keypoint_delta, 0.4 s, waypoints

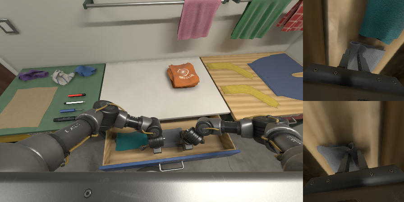R 197 814 234, -11 99 11, 11 12 -99, 24. L 37 813 217, 7 99 14, -11 -13 99, 25. Base. Head 0 54. Camera 1554, 0 81 58, 100 0 0

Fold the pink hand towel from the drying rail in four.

R500471501498500502499500493 L501471503500503489499500498 B500500500
